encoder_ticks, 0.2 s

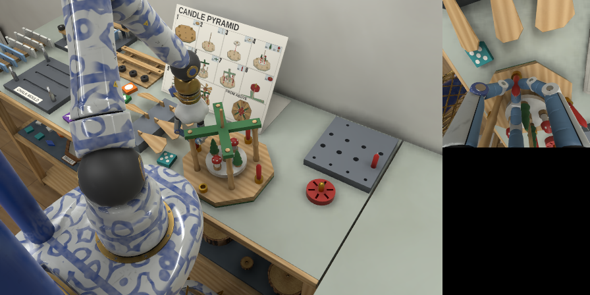R joints -48 41 -31 122 48 29 26, 411 150 75, -1 2 -100, 70 -71 -2, 8, tips 0 -13 145, 11 6 145, -10 5 145. Torso joints 566. Base. Camera -153 -446 879, 52 46 -72, 60 -80 -8
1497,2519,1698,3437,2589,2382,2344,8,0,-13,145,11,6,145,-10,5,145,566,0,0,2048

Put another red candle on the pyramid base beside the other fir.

1503,2528,1707,3435,2599,2374,2335,0,0,-4,141,-1,-2,138,3,-1,138,566,0,0,2048
